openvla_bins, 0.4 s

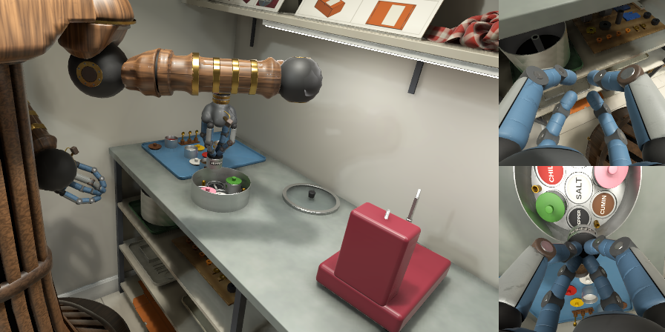R -119 -55 1341, -13 90 42, -90 -28 34, 9, tips 0 -13 178, 17 1 179, -1 15 178, -12 0 178. L -557 92 1386, 78 44 45, 58 -23 -78, 29, tips 0 25 178, 24 0 178, 0 -24 178, -24 0 178. Base. Camera 1495, 12 -90 -42

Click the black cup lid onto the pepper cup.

135 135 124 128 130 128 0 128 128 128 128 128 128 129 128 129 128 128 128 128 128 128 128 128 128 38 128 128 128 128 128 128 128 128 128 128 128 128 128 128 128
